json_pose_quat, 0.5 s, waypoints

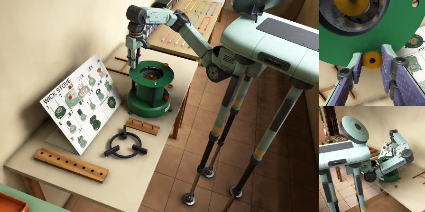R 574 280 248, 0 0 -100, 6 100 0, 27. Base. Camera -123 1125 959, 39 -63 -67, -80 -60 10
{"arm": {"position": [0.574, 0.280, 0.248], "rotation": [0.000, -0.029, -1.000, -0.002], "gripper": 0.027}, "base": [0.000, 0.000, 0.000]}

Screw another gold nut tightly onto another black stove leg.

{"arm": {"position": [0.574, 0.280, 0.243], "rotation": [0.001, -0.080, -0.997, -0.001], "gripper": 0.000}}
